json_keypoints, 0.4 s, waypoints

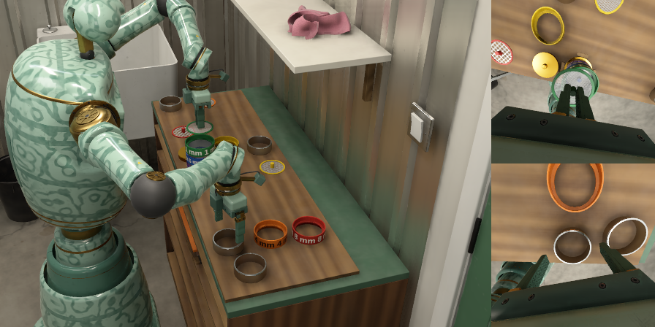R 379 -352 77, 0 -1 -100, 27 -96 1, 97. L 391 21 186, 0 1 -100, 2 -100 -1, 11. Base. Camera 76 -1545 1076, 23 80 -55, 96 -28 0
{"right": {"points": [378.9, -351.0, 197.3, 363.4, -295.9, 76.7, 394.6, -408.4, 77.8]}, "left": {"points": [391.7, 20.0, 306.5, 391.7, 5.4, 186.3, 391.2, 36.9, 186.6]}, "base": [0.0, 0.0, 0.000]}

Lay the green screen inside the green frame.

{"right": {"points": [379.1, -351.0, 197.6, 363.6, -295.8, 77.1, 394.8, -408.3, 78.1]}, "left": {"points": [385.4, 3.4, 291.8, 385.6, -6.8, 171.8, 385.3, 13.3, 171.8]}, "base": [0.0, -0.1, 0.000]}
